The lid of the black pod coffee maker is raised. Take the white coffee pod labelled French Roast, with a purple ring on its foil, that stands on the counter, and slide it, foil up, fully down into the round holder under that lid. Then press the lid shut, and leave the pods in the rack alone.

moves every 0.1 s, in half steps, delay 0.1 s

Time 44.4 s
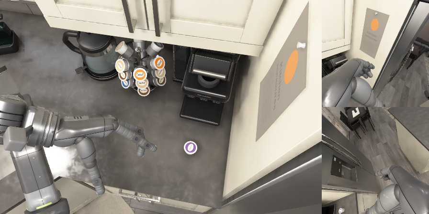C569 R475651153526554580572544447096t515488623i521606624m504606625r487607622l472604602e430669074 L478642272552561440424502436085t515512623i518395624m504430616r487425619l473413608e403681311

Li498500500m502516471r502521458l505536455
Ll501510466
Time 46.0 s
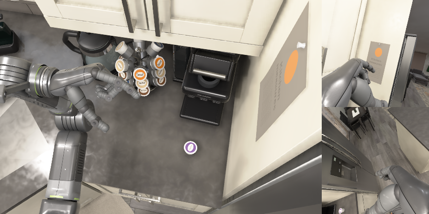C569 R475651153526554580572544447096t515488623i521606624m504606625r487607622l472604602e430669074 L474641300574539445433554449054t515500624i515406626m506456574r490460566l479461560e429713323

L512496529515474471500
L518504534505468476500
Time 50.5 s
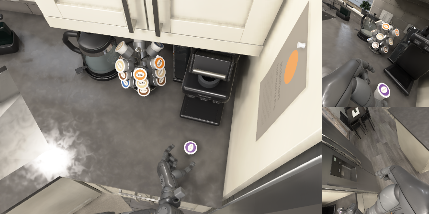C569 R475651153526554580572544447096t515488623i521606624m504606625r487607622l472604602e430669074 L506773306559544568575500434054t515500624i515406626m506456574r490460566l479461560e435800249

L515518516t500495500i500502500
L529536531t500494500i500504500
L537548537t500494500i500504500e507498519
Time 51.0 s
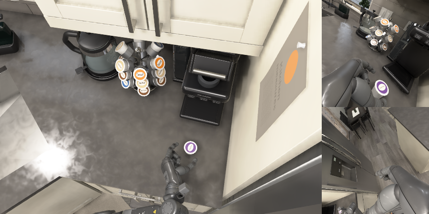C569 R475651153526554580572544447096t515488623i521606624m504606625r487607622l472604602e430669074 L510778311559544568575500434047t515495624i515410626m506456574r490460566l479461560e436799251

L517524520t500495500i500504500e498494533
L508514509t500495500i500504500e499496520
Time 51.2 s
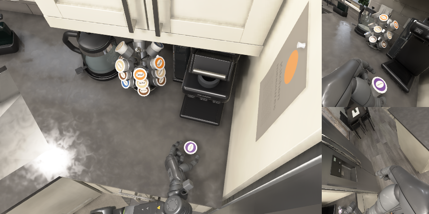C569 R475651153526554580572544447096t515488623i521606624m504606625r487607622l472604602e430669074 L513782314559544568575500434042t515491624i516412626m506456574r490460566l479461560e436799254

Li500504500
Lt500497500i500504500
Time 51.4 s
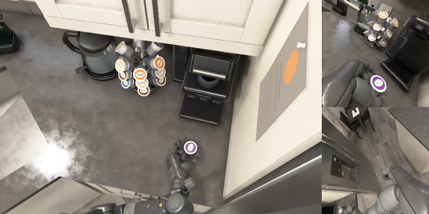C569 R475651153526554580572544447096t515488623i521606624m504606625r487607622l472604602e430669074 L514784315559544568575500434038t515488624i516415626m506456574r490460566l479461560e436799257

Lt500497500i500504500
Lt500497500i500505500
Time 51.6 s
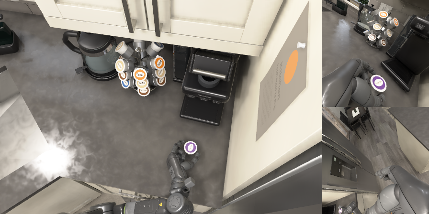C569 R475651153526554580572544447096t515488623i521606624m504606625r487607622l472604602e430669074 L514784315559544568575500434035t515486624i516417626m506456574r490460566l479461560e436799257

Lt500497500i500505500
Lt500497500i500505500
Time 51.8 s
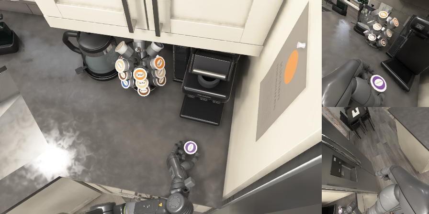C569 R475651153526554580572544447096t515488623i521606624m504606625r487607622l472604602e430669074 L514784315559544568575500434031t515484624i516420626m506456574r490460566l479461560e436799257

Lt500496500i499505500
Li499505500
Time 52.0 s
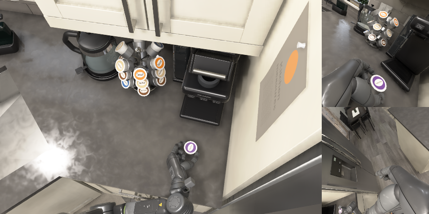C569 R475651153526554580572544447096t515488623i521606624m504606625r487607622l472604602e430669074 L514784315559544568575500434028t515483624i516423626m506456574r490460566l479461560e436799257

Lt500496500i500506500
Lt500499500i500503499
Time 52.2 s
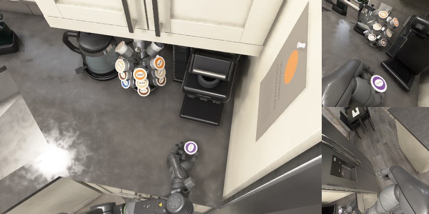C569 R475651153526554580572544447096t515488623i521606624m504606625r487607622l472604602e430669074 L514784315559544568575500434025t515481624i515426626m506456574r490460566l479461560e436799257

Lt500495499i501506498m500500498r500500497l500500498
Li501506499m500500497l501500497
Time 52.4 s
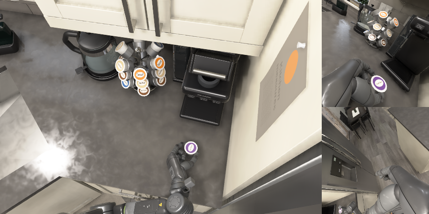C569 R475651153526554580572544447096t515488623i521606624m504606625r487607622l472604602e430669074 L514784315559544568575500434025t515481624i515427626m506456574r490460566l479461560e436799257

Lt501493499i501506499m500500497r500500497
Lt501492499i501507499m500500497r500500497l501499497
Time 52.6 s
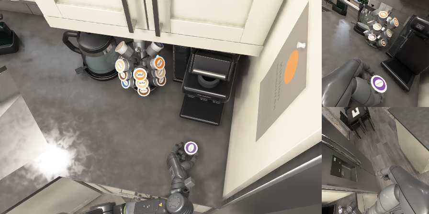C569 R475651153526554580572544447096t515488623i521606624m504606625r487607622l472604602e430669074 L514784315559544568575500434024t515481624i515428625m506456572r490460564l479461558e436799257

L500490497504498495500t500495500i500504500m500500497r500500497
L501474493509496489500m500500497r500499498
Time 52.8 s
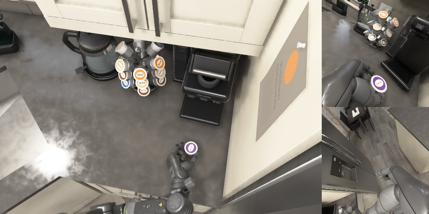C569 R475651153526554580572544447096t515488623i521606624m504606625r487607622l472604602e430669074 L514784315559544568575500434024t515481624i516428625m506456571r490460563l479461556e436799257

L499450486517494483500l500500499
L500428479526490480500t500496499
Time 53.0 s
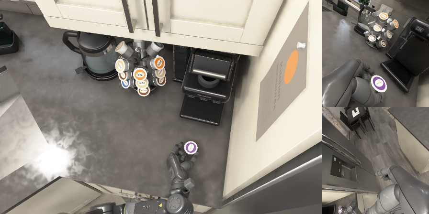C569 R475651153526554580572544447096t515488623i521606624m504606625r487607622l472604602e430669074 L514782315559541569576500435024t515480624i515427626m506456569r490460561l479460555e436799257

L500406476530484481500e534492503
L504390474527480487500e559486506
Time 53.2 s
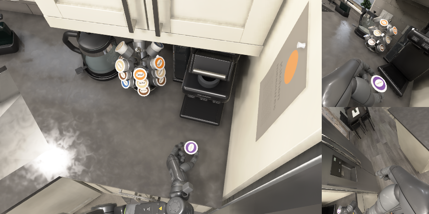C569 R475651153526554580572544447096t515488623i521606624m504606625r487607622l472604602e430669074 L514776313560532574578499437024t515480624i515427626m506456568r490459561l479460555e437798256

L509380481518476492500e588476500
L514374491504476498500t501495500e615464478
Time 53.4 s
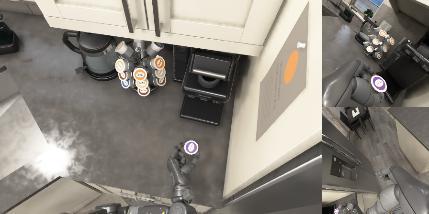C569 R475651153526554580572544447096t515488623i521606624m504606625r487607622l472604602e430669074 L514765311556522580581501442024t515481624i515427626m506456568r490459561l479460554e442797257

L515374508490478499500t501494500i501506499r500499499e630448470
L512374526479484503500t501496500i501504499e633432478
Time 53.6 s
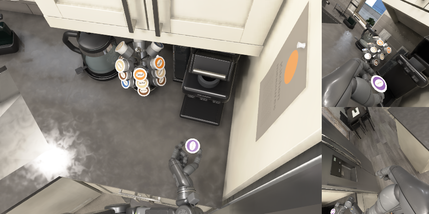C569 R475651153526554580572544447096t515488623i521606624m504606625r487607622l472604602e430669074 L514753310550519585586502449024t515481624i515427626m506456568r490459561l479460554e452794255

L506384551479488503500t500496499i500504499e622424487
L500398577488492505500e597428495
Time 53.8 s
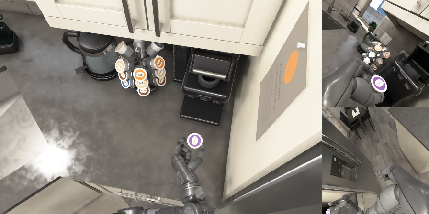C569 R475651153526554580572544447096t515488623i521606624m504606625r487607622l472604602e430669074 L516742312545524586589499454024t515481625i515428626m506456568r490458560l479460554e465788252

L497424582496494507500r500500501e565444501
L494448571503496508500t500495499i500505499e535464517
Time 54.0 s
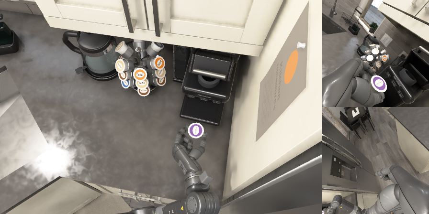C569 R475651153526554580572544447096t515488623i521606624m504606625r487607622l472604602e430669074 L516732318542530586590498457024t515481624i515427625m506456568r490458560l479460554e475781252

L495470546506498505500t500494499i501506499r499500500
L497488521t500493499i501507499m500499499r499500498l500499499
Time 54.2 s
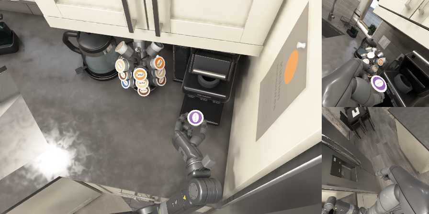C569 R475651153526554580572544447096t515488623i521606624m504606625r487607622l472604602e430669074 L515726326539531587591500459024t515481624i515427625m506456568r490458560l479460554e480777253

L499494504503500500500t500496500i501504500
L498498499r500500499
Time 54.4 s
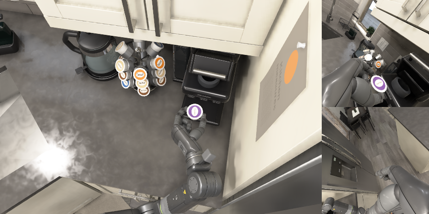C569 R475651153526554580572544447096t515488623i521606624m504606625r487607622l472604602e430669074 L515725328539530587591502459024t515481624i515428625m506456567r490458560l479460554e480776255

L498498499m500501501r500500501l501500501
hold
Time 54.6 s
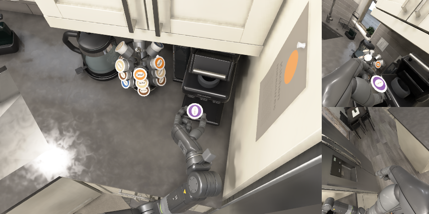C569 R475651153526554580572544447096t515488623i521606624m504606625r487607622l472604602e430669074 L515725328539530587591502459025t515481624i515427626m506455567r490458559l478459553e480776255

hold
hold
hold
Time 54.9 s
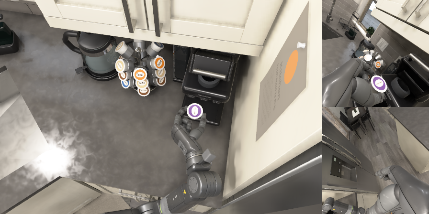C569 R475651153526554580572544447096t515488623i521606624m504606625r487607622l472604602e430669074 L515725329539529587591502459024t515481624i515427626m506457568r490458560l479459554e480776255

L498498499
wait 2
L508482515507500498500
L521468531513500498500
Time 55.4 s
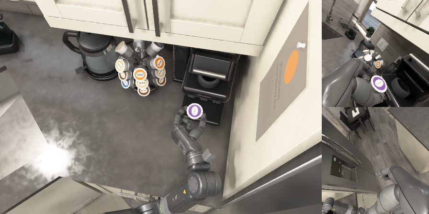C569 R475651153526554580572544447096t515488623i521606624m504606625r487607622l472604602e430669074 L515725329539529587591502459024t515481624i515427626m506457568r490458560l479459554e480776255

L526456544517500496500
L529458546517500496500
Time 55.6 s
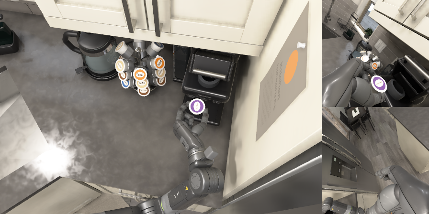C569 R475651153526554580572544447096t515488623i521606624m504606625r487607622l472604602e430669074 L517721332539525589591503459024t515481624i515427626m506457568r490458560l479459554e480775257

L531462556520500496500
L536468566521500494500
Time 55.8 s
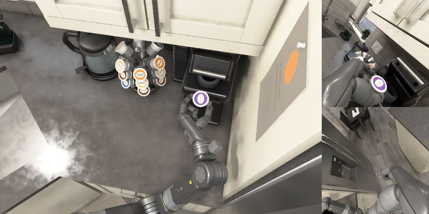C569 R475651153526554580572544447096t515488623i521606624m504606625r487607622l472604602e430669074 L520717337539519590591504460024t515481624i515427626m506457568r490458560l479459554e482773260

L533480571517500496500
L526492571t501494499
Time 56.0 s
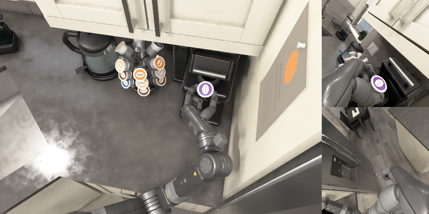C569 R475651153526554580572544447096t515488623i521606624m504606625r487607622l472604602e430669074 L524714344539512591592506460024t515481624i515427626m506457568r490458560l479459554e482770265

R498498499 L520500560504502498500t501493499i501506499m500499499
L515504547i501507499r500500499l500500499
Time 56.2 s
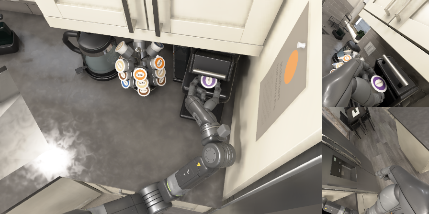C569 R475651153526554580572544447096t515488623i521606624m504606625r487607622l472604602e430669074 L526714350539510592592506460024t515480624i515427626m506457568r490458560l479459554e483768269

L508510531497500500500t501492499i501508499m500499498r500499498
L503516521490500502500t500495499i500505499
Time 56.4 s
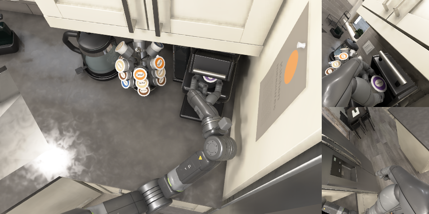C569 R475651153526554580572544447096t515488623i521606624m504606625r487607622l472604602e430669074 L528715355540509591591506460024t515480624i515428626m506456567r490458560l479459554e483766271

L502518513479500506500t500496499i500504499
L501518511471502509500m500501501r500501501l500500501
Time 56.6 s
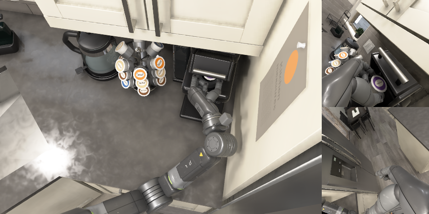C569 R475651153526554580572544447096t515488623i521606624m504606625r487607622l472604602e430669074 L528717357539513591591505460024t515481624i515428626m506455566r490458559l478459553e483765272

L501516511467500511500m500501502
L499516510465500509500
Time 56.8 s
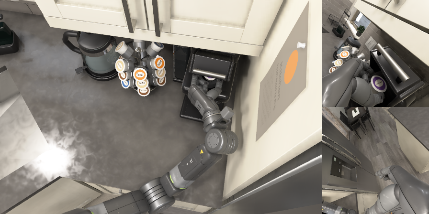C569 R475651153526554580572544447096t515488623i521606624m504606625r487607622l472604602e430669074 L528719358539524589591504459024t515481624i515428625m506456566r490458559l478459554e485763271

L499512507472500508500
L498510506479500506500
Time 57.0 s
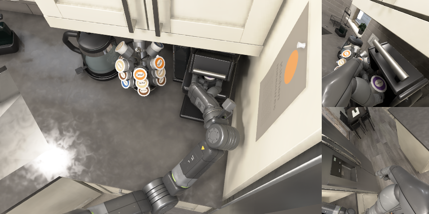C569 R475651153526554580572544447096t515488623i521606624m504606625r487607622l472604602e430669074 L528721359538535586591502459024t515481624i515428625m506456568r490459560l478459554e487760271

hold
hold
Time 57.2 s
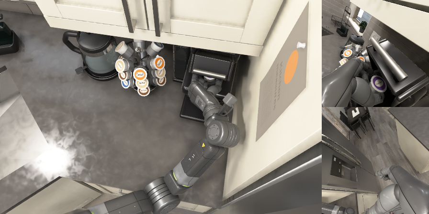C569 R475651153526554580572544447096t515488623i521606624m504606625r487607622l472604602e430669074 L528723360537540584591501459024t515481624i515428625m506456568r490459560l478459554e489757271

hold
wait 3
L497496497
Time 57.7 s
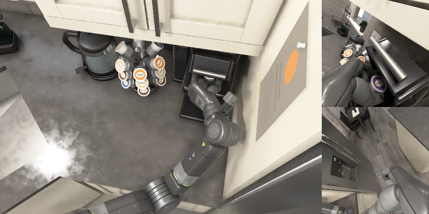C569 R475651153526554580572544447096t515488623i521606624m504606625r487607622l472604602e430669074 L528723360537541583591501459024t515481624i515428625m506456568r490459560l478459554e489757271

hold
hold
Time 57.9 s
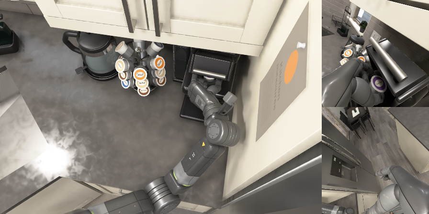C569 R475651153526554580572544447096t515488623i521606624m504606625r487607622l472604602e430669074 L528723360537541583591501459024t515481624i515428625m506456568r490459560l478459554e489757271

hold
Lt500498500i500502500
Lt501500500i500501500
Lt500501500i500499500
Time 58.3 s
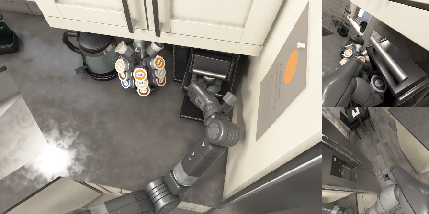C569 R475651153526554580572544447096t515488623i521606624m504606625r487607622l472604602e430669074 L528723360537541583591501459025t515481624i515427625m506456568r490459560l478459554e489757271

Lt500502500i500498500
Lt500502500i500497500
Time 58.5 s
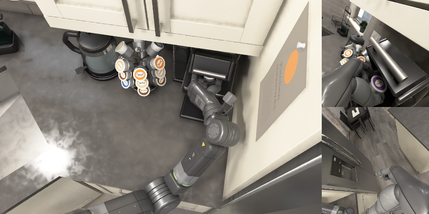C569 R475651153526554580572544447096t515488623i521606624m504606625r487607622l472604602e430669074 L528723360537541583591501459026t515482624i515426625m506456568r490459560l478459554e489757271

Lt500503500i500497500
Lt500504500i500494500m500500503r500500502l500500502
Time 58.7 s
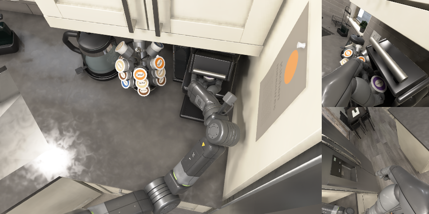C569 R475651153526554580572544447096t515488623i521606624m504606625r487607622l472604602e430669074 L528723360537541583591501459028t515483624i515425625m506456568r490459560l478459554e489757271

Lm500500505r500500503l501502503
Lm500500505r500499503
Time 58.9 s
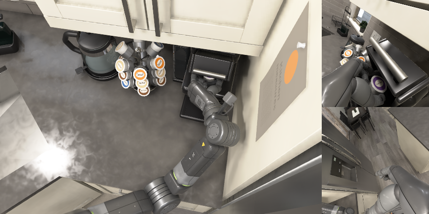C569 R475651153526554580572544447096t515488623i521606624m504606625r487607622l472604602e430669074 L528723360537541583591501459032t515486624i515421625m506456569r490459561l478460555e489757271

Lr500500502l501501503
L500496497m500500502r500500502
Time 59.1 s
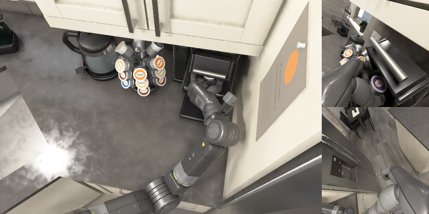C569 R475651153526554580572544447096t515488623i521606624m504606625r487607622l472604602e430669074 L528723360537541583591501459034t515487624i515419625m506456573r490458563l479461558e489757271

L500494494
L498492487r500501501l500500501
L494494476r500501501
